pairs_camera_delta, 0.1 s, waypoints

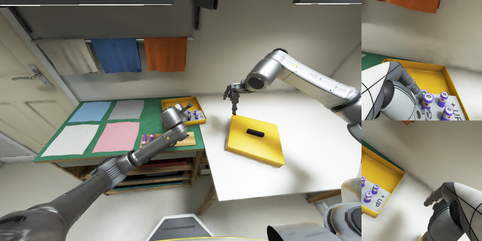R 247 -81 621, 0 70 71, -6 -71 70, 74, tips 9 -10 133, 17 112 134, 7 47 80, -11 44 71. L 45 -37 713, 61 29 74, 45 64 -62, 5, tips 16 -35 134, 17 -65 136, 7 -48 70, -11 -46 62. Base. Head -4 45. Camera 564, 0 -70 -71

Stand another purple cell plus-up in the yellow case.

R: position x=+0 y=+0 z=+1 rotation rx=+0.1 ry=+0.1 rz=+0.0 grip=+1 thumb thumb_x=+0 thumb_y=+0 thumb_z=+0 index index_x=+0 index_y=+0 index_z=+0 middle middle_x=+0 middle_y=+0 middle_z=+0 ring ring_x=+0 ring_y=+0 ring_z=+0 | L: position x=+0 y=+1 z=+1 rotation rx=+0.3 ry=+0.1 rz=+0.8 grip=-5 thumb thumb_x=+3 thumb_y=-6 thumb_z=-2 index index_x=+1 index_y=+7 index_z=-2 middle middle_x=+0 middle_y=+0 middle_z=+0 ring ring_x=+0 ring_y=+0 ring_z=-1
